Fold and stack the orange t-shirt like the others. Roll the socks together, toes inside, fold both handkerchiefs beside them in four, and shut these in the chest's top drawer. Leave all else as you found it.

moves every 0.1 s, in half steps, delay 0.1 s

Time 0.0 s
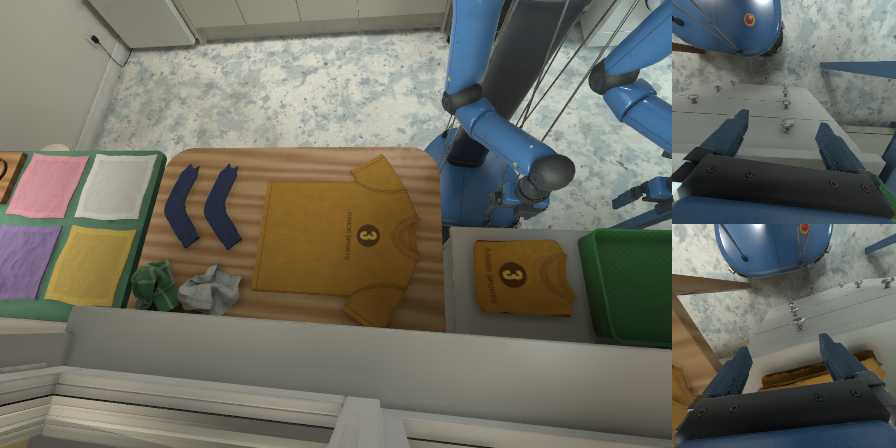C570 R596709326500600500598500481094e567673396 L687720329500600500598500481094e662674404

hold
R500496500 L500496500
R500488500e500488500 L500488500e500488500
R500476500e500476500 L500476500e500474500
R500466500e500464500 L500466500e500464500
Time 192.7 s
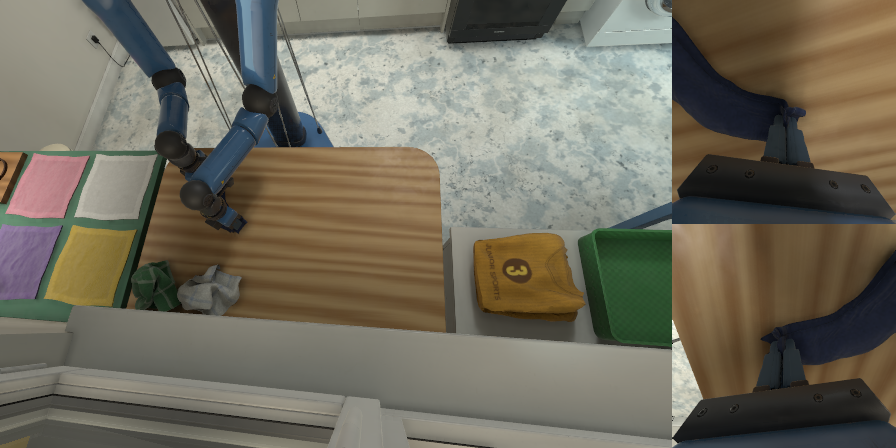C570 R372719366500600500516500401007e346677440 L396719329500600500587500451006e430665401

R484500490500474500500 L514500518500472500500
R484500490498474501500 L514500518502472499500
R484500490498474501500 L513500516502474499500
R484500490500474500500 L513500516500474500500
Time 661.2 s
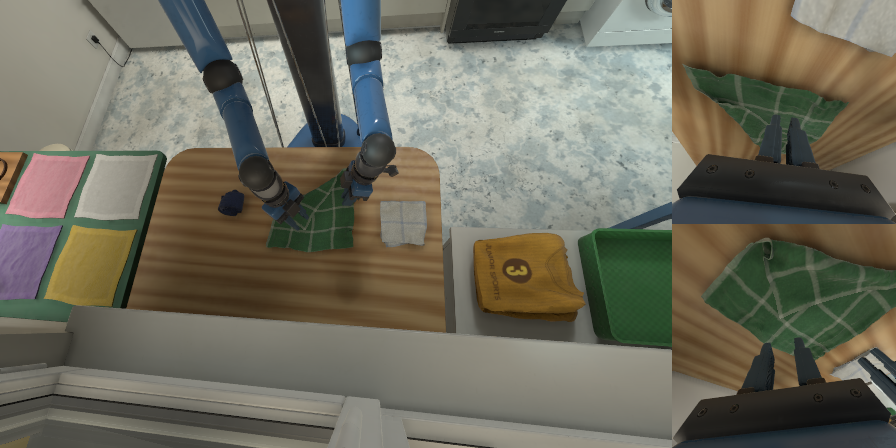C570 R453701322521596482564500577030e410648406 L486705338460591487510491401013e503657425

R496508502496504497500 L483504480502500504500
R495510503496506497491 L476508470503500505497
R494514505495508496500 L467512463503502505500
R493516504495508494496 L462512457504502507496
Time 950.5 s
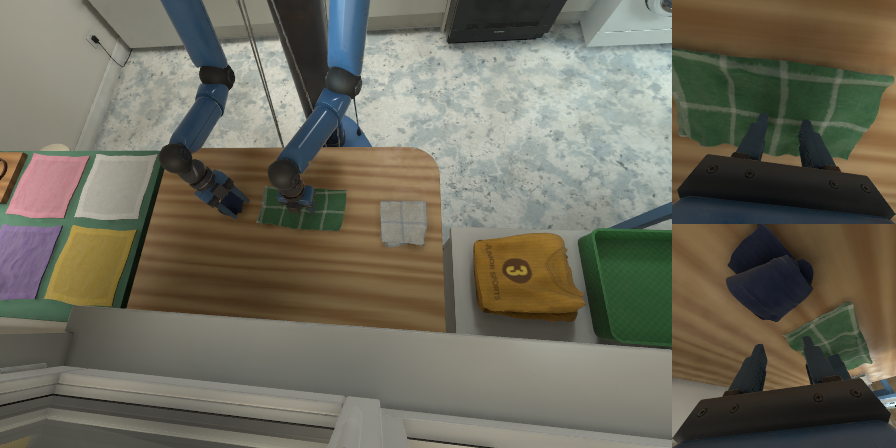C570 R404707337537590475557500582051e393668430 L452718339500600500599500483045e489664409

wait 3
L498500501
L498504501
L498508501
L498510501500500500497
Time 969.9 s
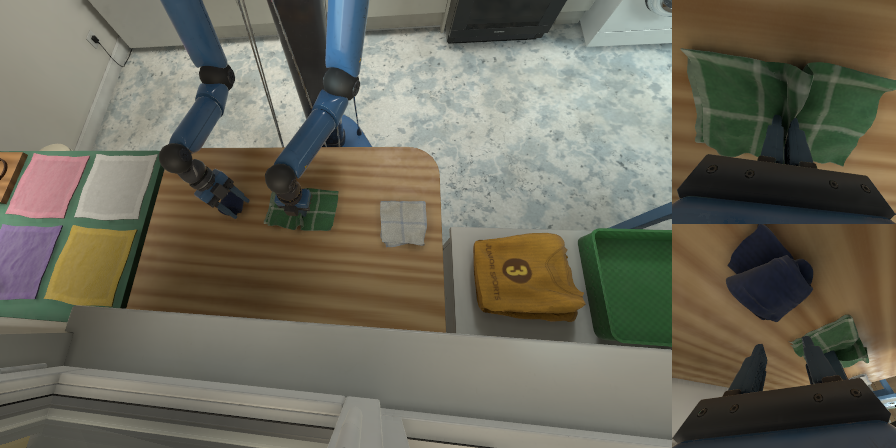C570 R404707337537590475557500582051e393668430 L449722338500600500599500485010e487664408

hold
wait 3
L500500500
L500498500
L502494499
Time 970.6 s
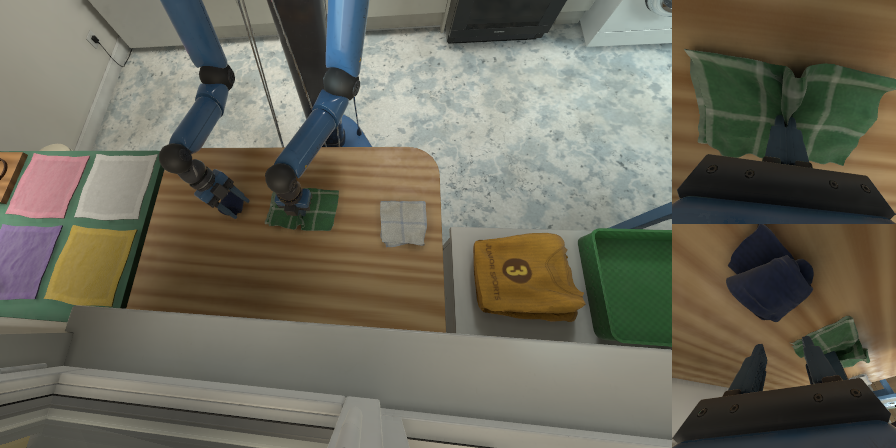C570 R404707337537590475557500582051e393668430 L449722338500600500599500485003e487664408

L502488499498500501500
L501484502
L499482503497500499500
L500482500
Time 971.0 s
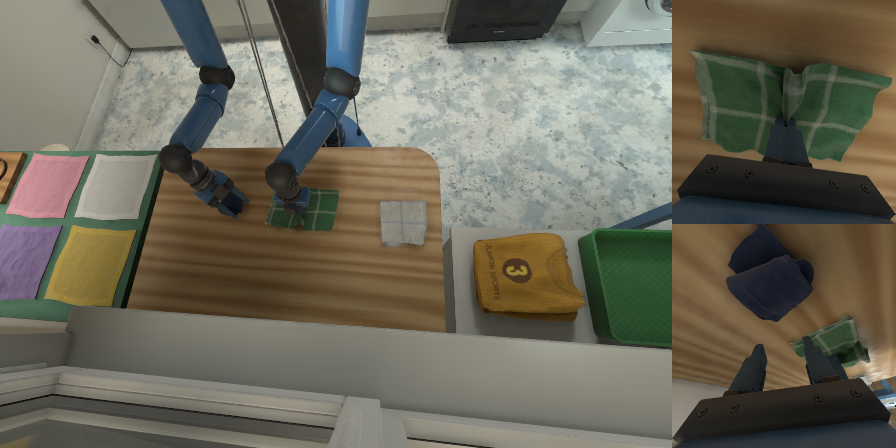C570 R404707337537590475557500582051e393668430 L449719338500600499599500485003e488664409

L500482500498500501500
L499480498496500502500
L500478500496500500500
L501476502496500500500
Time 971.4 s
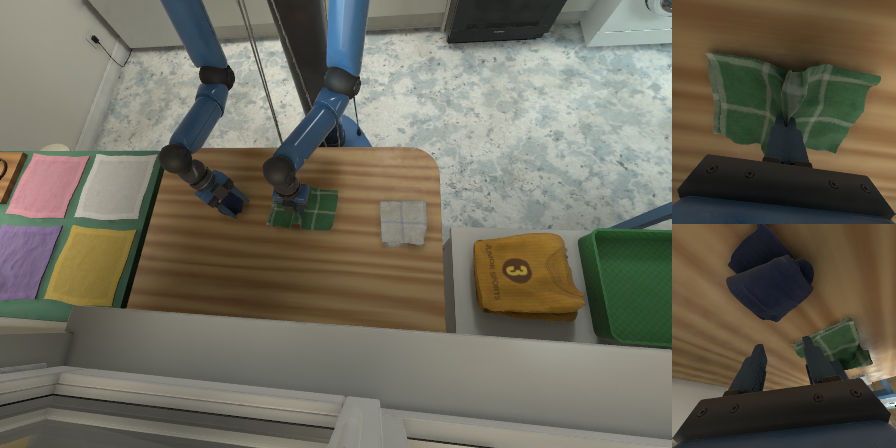C570 R404707337537590475557500582051e393668430 L449715338499600497599500485003e488664409

L501476502496500500500
L500474500496500500500
L500476500494500501500
L500478500
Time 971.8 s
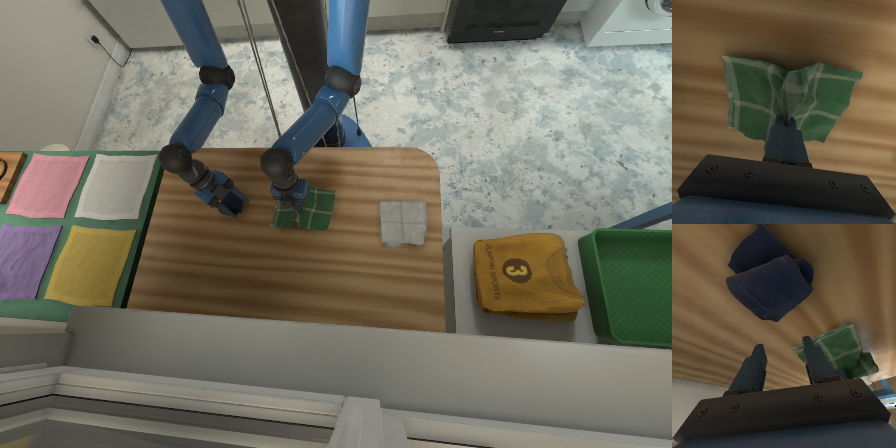C570 R404707337537590475557500582051e393668430 L449709338499600493599500485003e488665410

L500482500496500502500
L499486498
L500490500
hold
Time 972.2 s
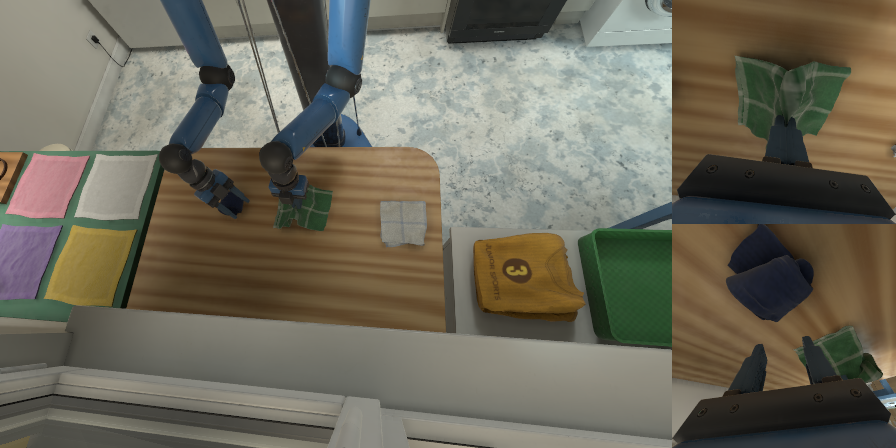C570 R404707337537590475557500582051e393668430 L449706338498600490599500485003e489665411

hold
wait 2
L500494500497500499500
L500490500
L500486500496500500500
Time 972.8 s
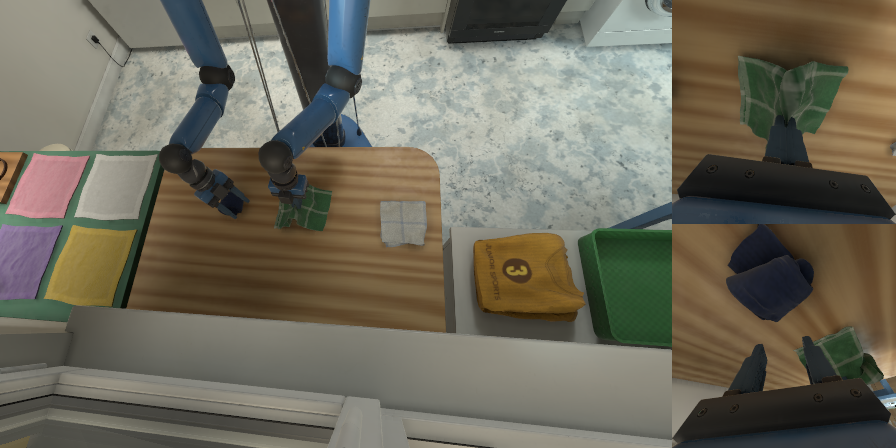C570 R404707337537590475557500582051e393668430 L449705338498599490599500485003e488665411

L500482500
L500476500494500501500
L501474497494500501500
L503474496494500501500
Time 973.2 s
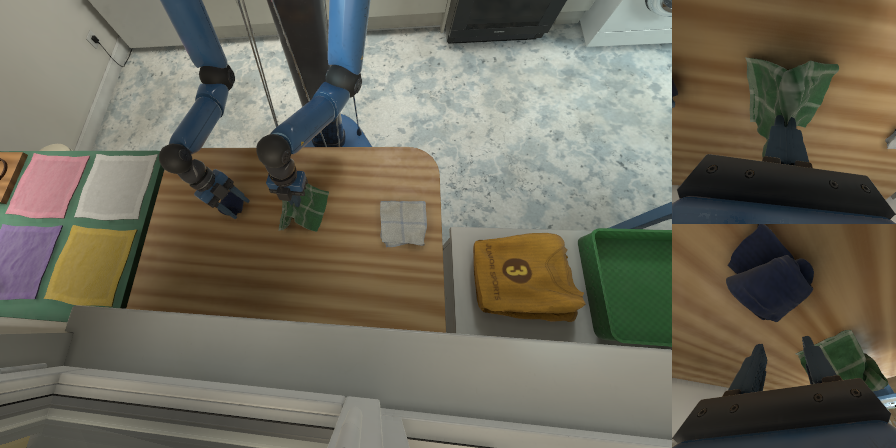C570 R404707337537590475557500582051e393668430 L449701338498599486599500485003e489665412

L504472495494500501500
L507472492492500502500
L509472486492500502500
L512474485494500501500
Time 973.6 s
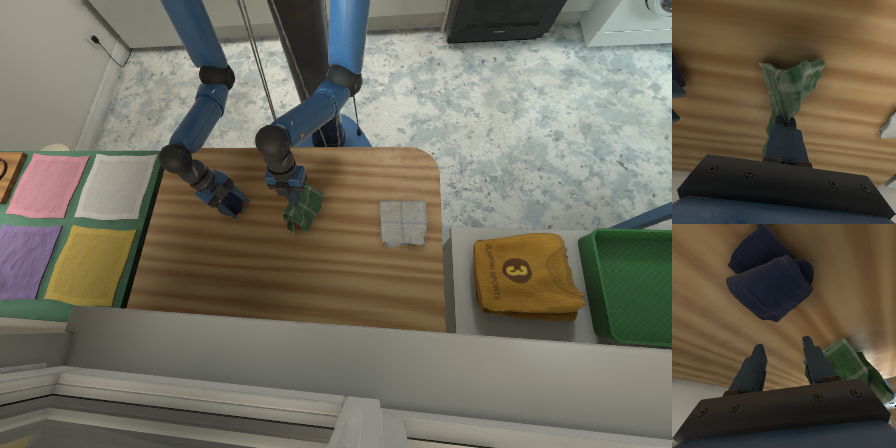C570 R404707337537590475557500582051e393668430 L450695336497598481599500485003e489665412

L513476482494500501500
L511478483496500500500
L511480486496500500500
L508484489
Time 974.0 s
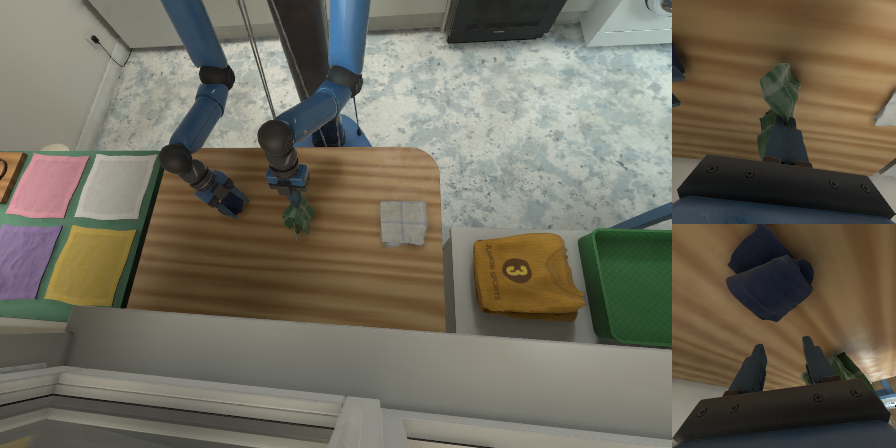C570 R404707337537590475557500582051e393668430 L452690333496597477599500485003e489665411

L505490493497500499500
L503494496
hold
hold
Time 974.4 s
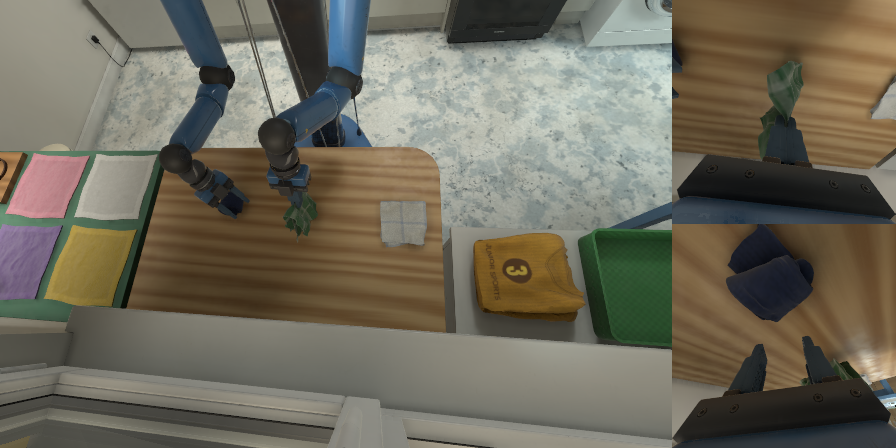C570 R404707337537590475557500582051e393668430 L454687331496597475599500485003e489665410

hold
hold
hold
hold
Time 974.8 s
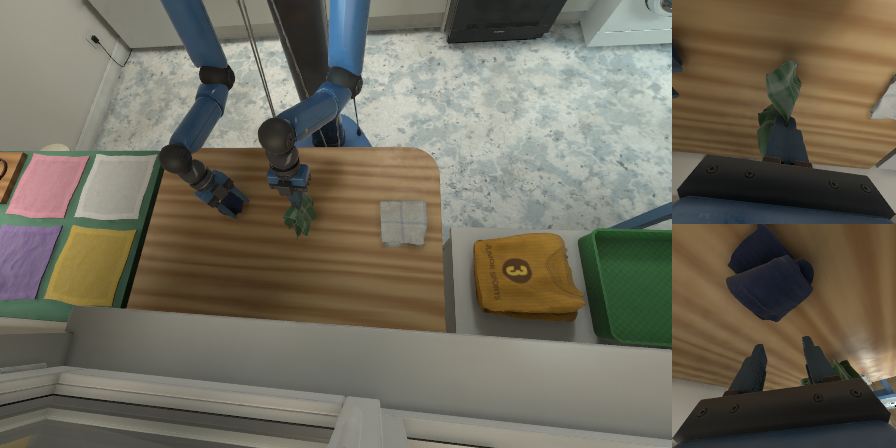C570 R404707337537590475557500582051e393668430 L454687331497597475599500485003e489665410

hold
hold
hold
hold
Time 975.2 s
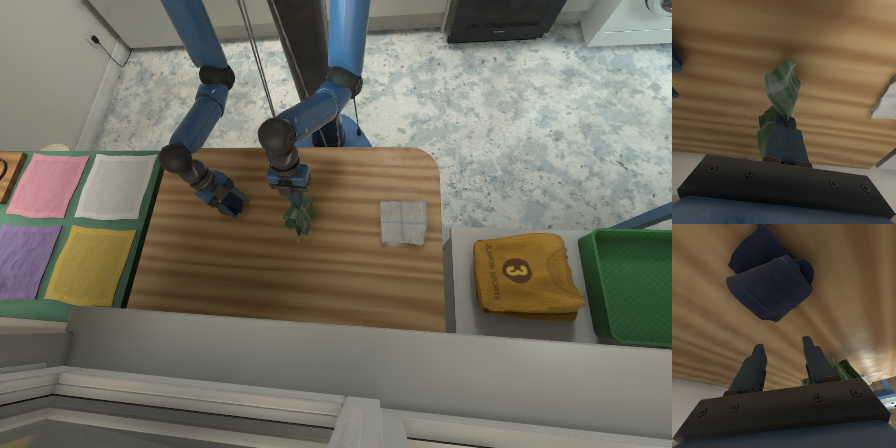C570 R404707337537590475557500582051e393668430 L454687331497597475599500485003e489665410

hold
hold
hold
hold
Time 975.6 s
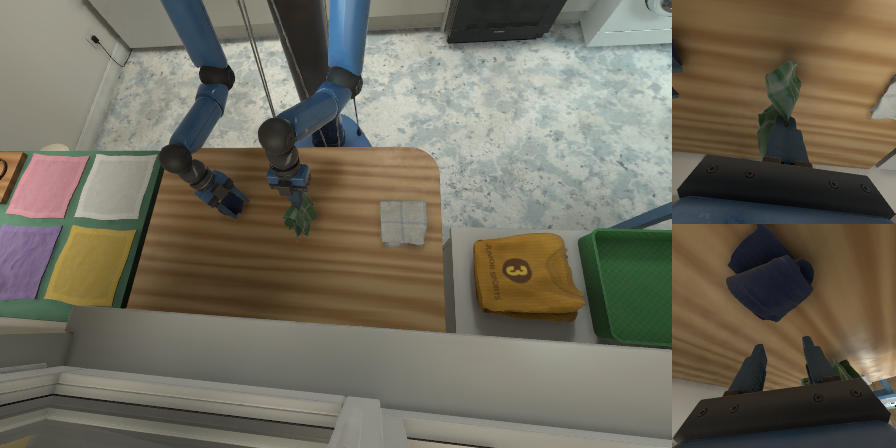C570 R404707337537590475557500582051e393668430 L454687331497597475599500485003e489665410

hold
hold
hold
hold
hold
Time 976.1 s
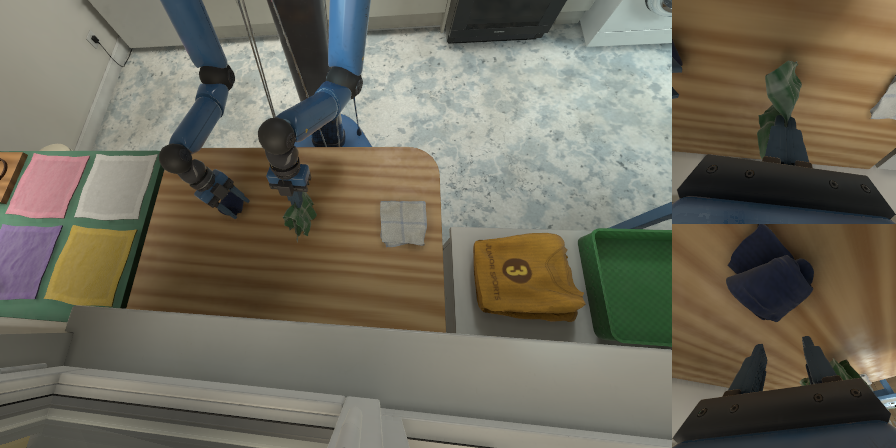C570 R404707337537590475557500582051e393668430 L454687331497597475599500485003e489665410

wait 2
B498503500
B494511500
B489521500
B485530501
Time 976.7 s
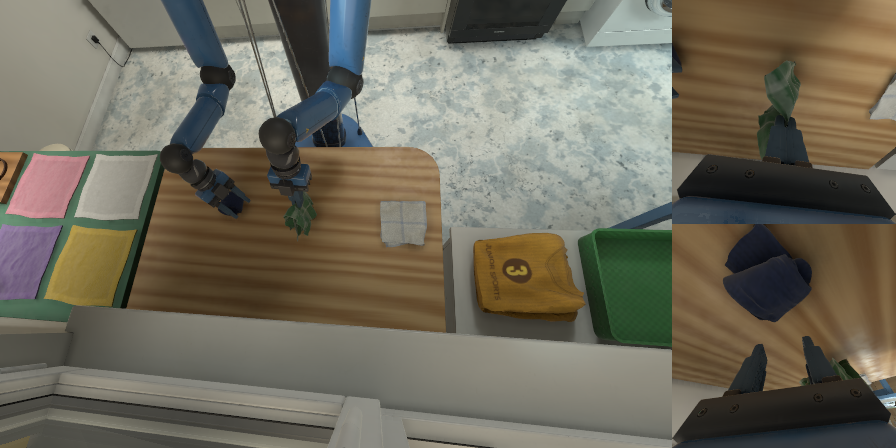C570 R405707338537590476557499582051e395668431 L455688331497597475599499485003e491665411

L509498504499500503500 B481536501
B478541501
B476543501
B477542501
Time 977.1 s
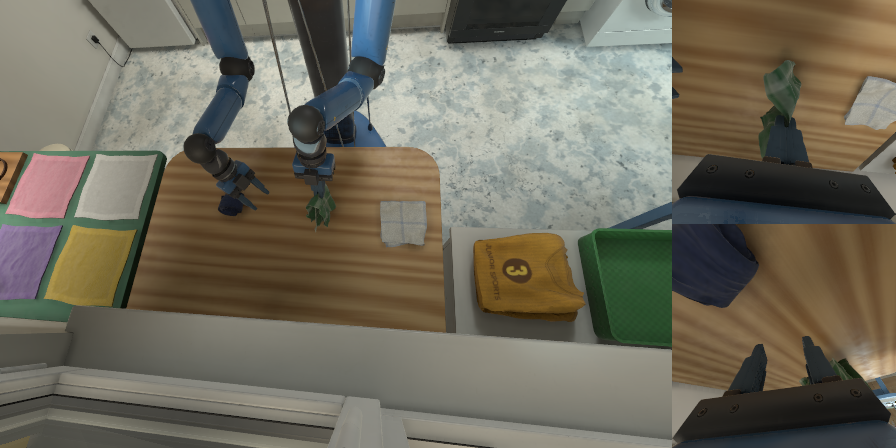C570 R422707345537590476556499583051e410668437 L472688338496597475599500485003e507665418

B479539501
B482535501
B485528500
B489520500
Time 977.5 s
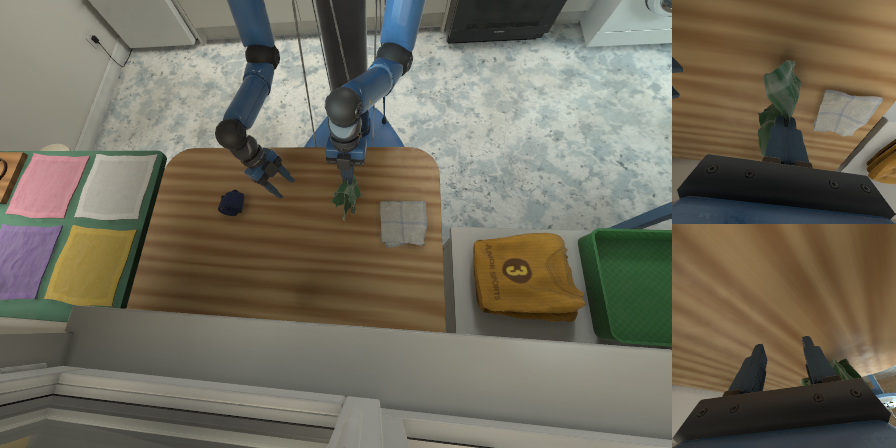C570 R441707353537590475556500583051e429668445 L491687347496597474599500485003e525665426

B494510500
B499504500
B501504500
B500510500
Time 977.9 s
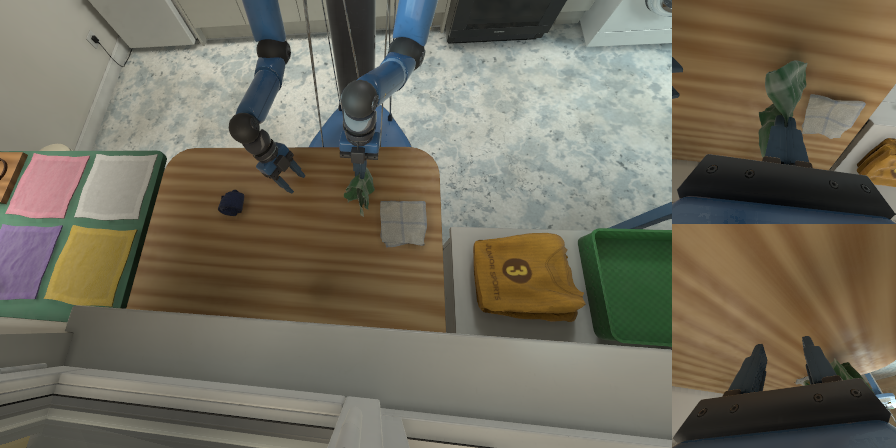C570 R447707356536590475556500583051e435668448 L497687350496597474599500485003e531665429

B500517500
B500524500
B499530500
B499535500
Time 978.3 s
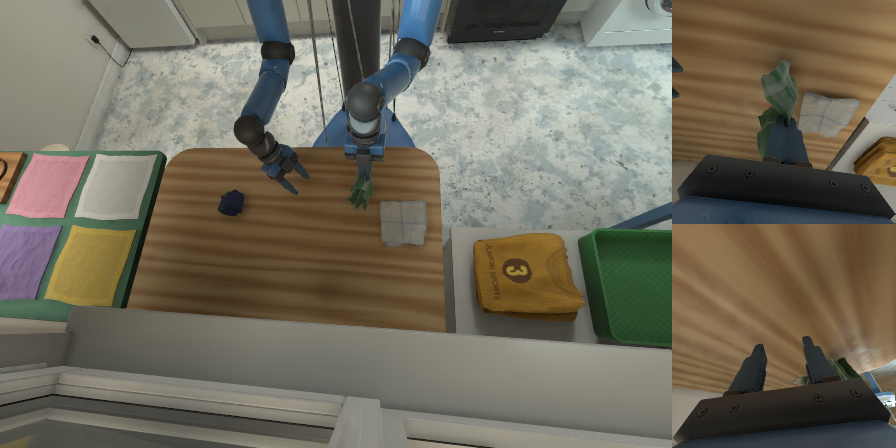C570 R452707355537590476556499583051e441668447 L502687349496597475599500485003e538665428

B499539500
B500543500
B500546500
B500550500
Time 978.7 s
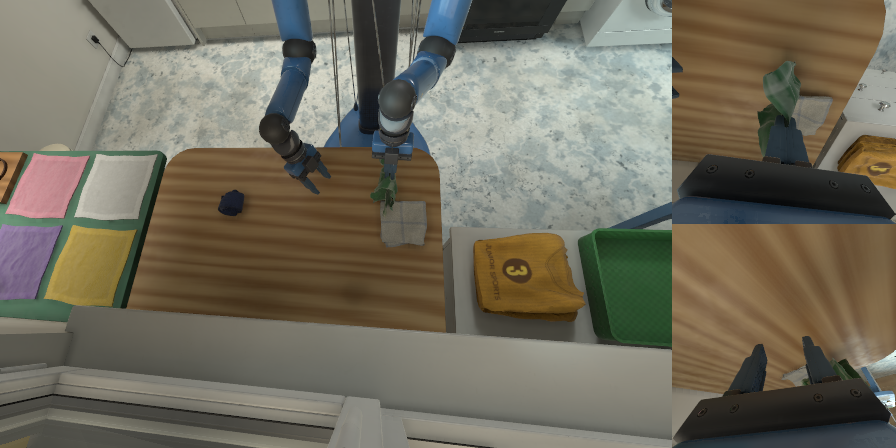C570 R469707354537590476556499583051e458668446 L519687348496597475599500485003e555665427

B499555500
B499558500
B500560500
B500562500
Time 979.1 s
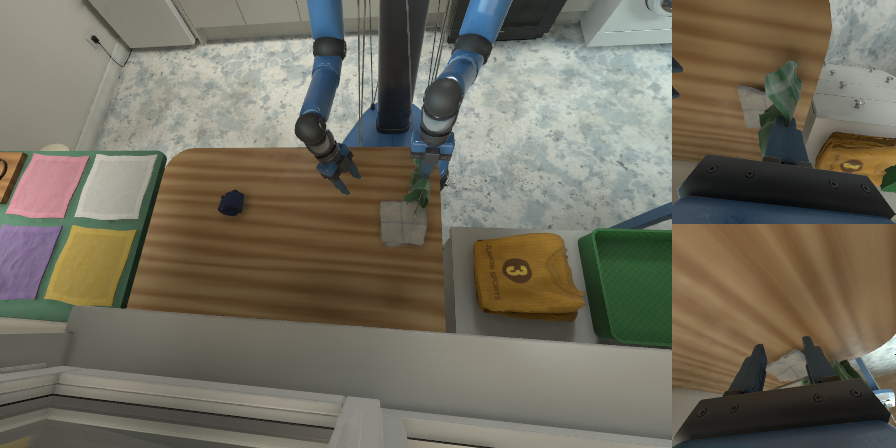C570 R493707352537590476556499583051e482668445 L543687346496597475599500485003e578665426

B500564500
B499565500
B499565500
B499565500
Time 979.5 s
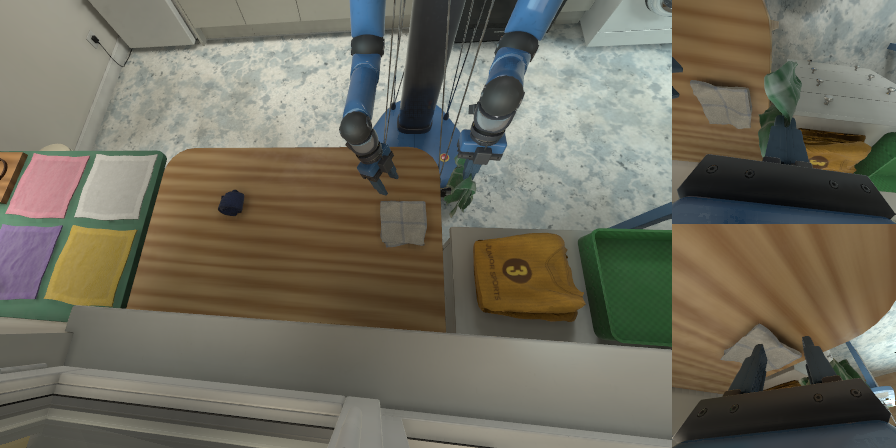C570 R521707350537590476556499583051e510668443 L571688344496597475599500485003e606665424

B500565500
B500564500
L499500498 B500562500
B499560501
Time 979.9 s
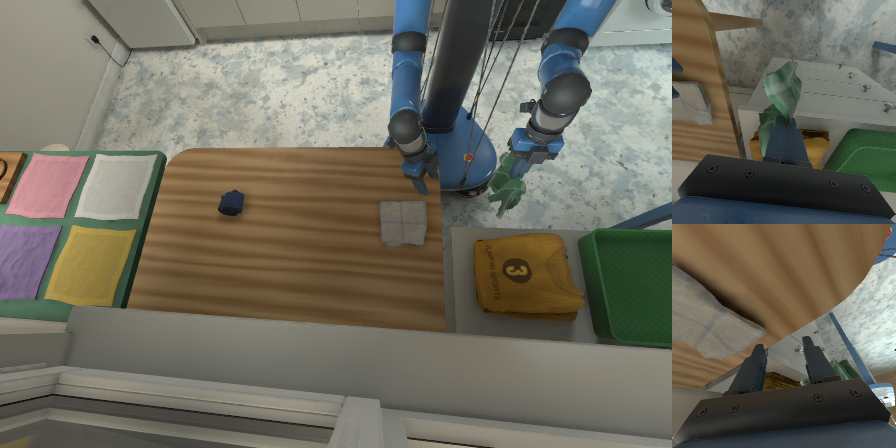C570 R550707348537590476556500583051e539668441 L600687342496597474599500485003e635665422

B499558500
B499555500
B500551500
B500547500
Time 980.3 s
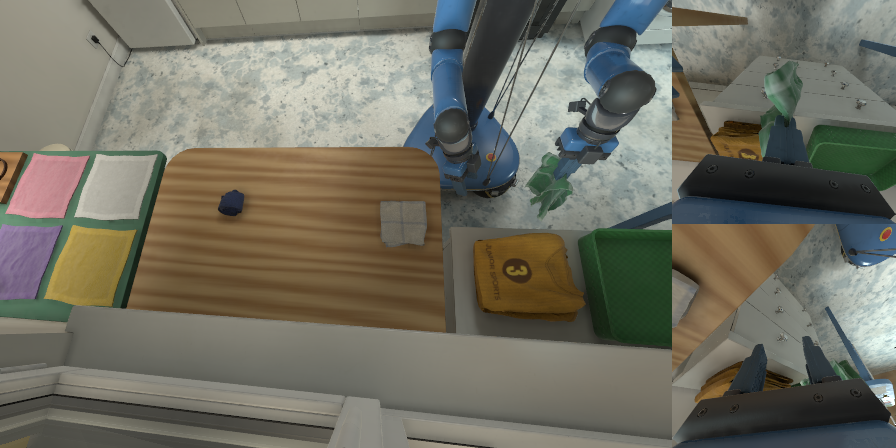C570 R576707347537590476556500583051e564668439 L626687341496597475599500485003e661665420

B500543500
B499538500
B500533500
B500528500
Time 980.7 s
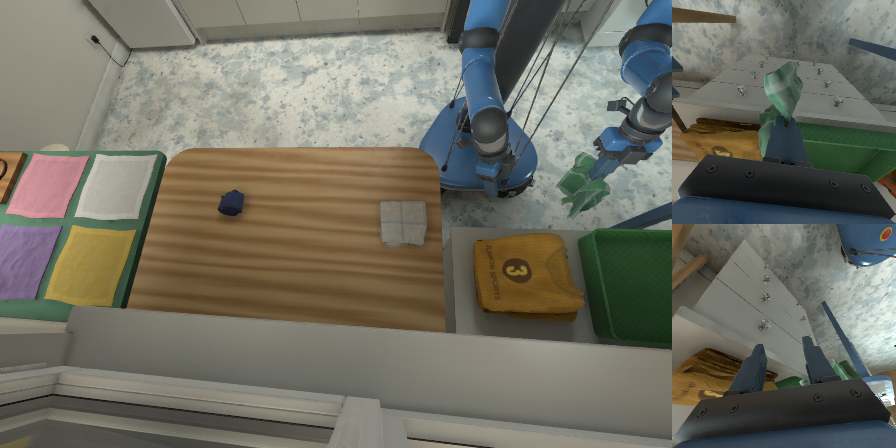C570 R595707345537590476556500583051e584668438 L645688339496597475599500485003e680665419

B500523500
B499518500
B500512500
B500506500
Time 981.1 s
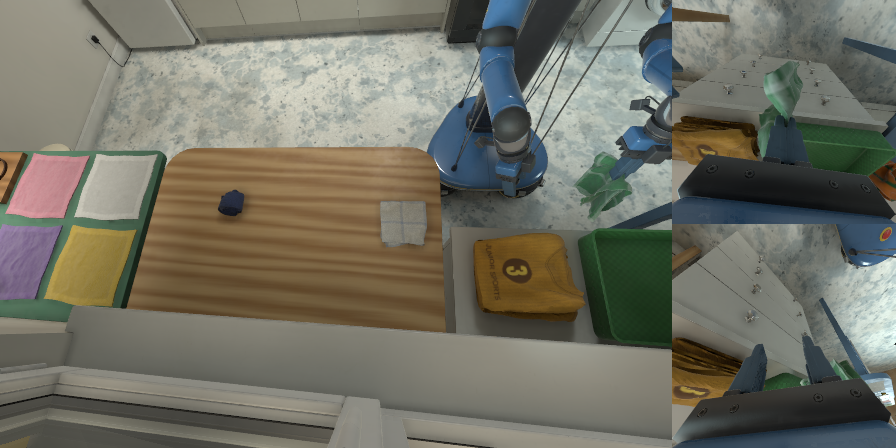C570 R606707345536590476556500583051e594668437 L656688338496597475599500485003e691665418

hold
hold
hold
hold
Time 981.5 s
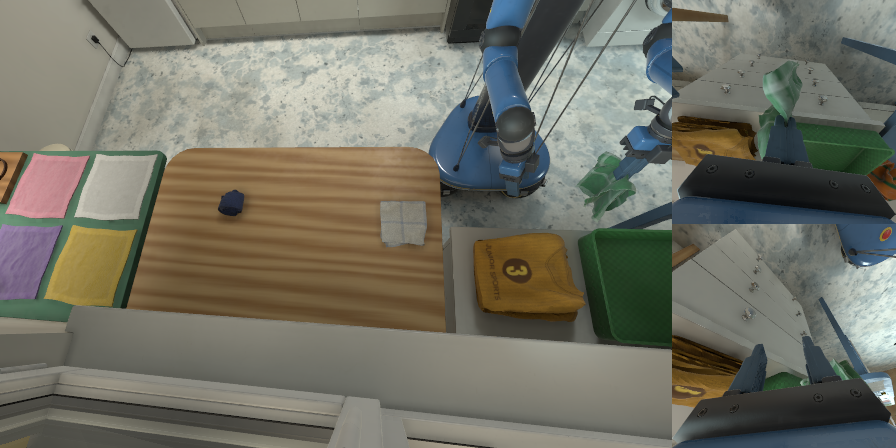C570 R607707345537590476556500583051e596668437 L657687338496597475599500485003e692665418

hold
hold
hold
hold
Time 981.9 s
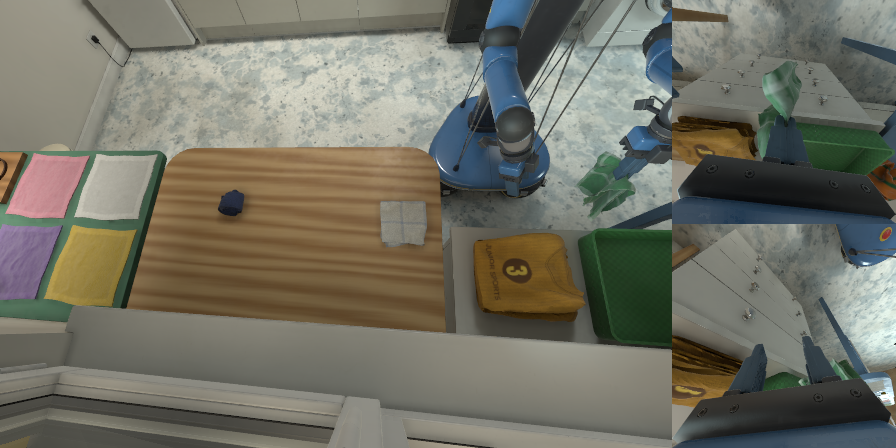C570 R607707345537590476556500583051e596668437 L657687338496597475599500485003e692665418

hold
hold
hold
hold
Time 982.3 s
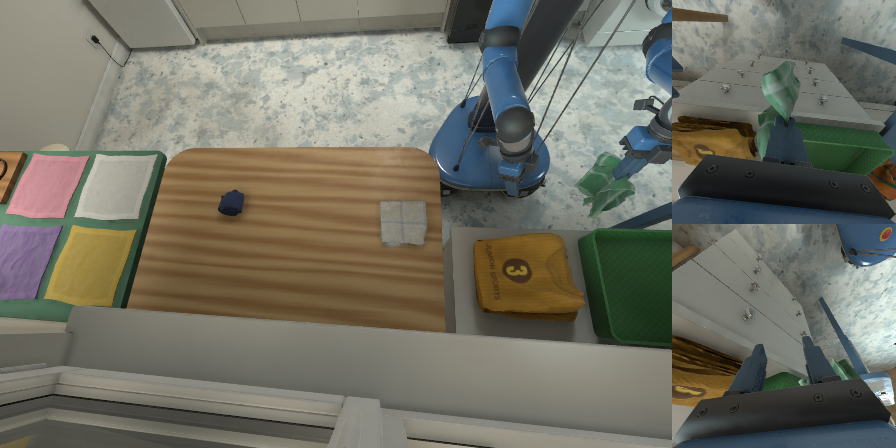C570 R607707345537590476556500583051e596668437 L657687338496597475599500485003e692665418

hold
hold
hold
hold
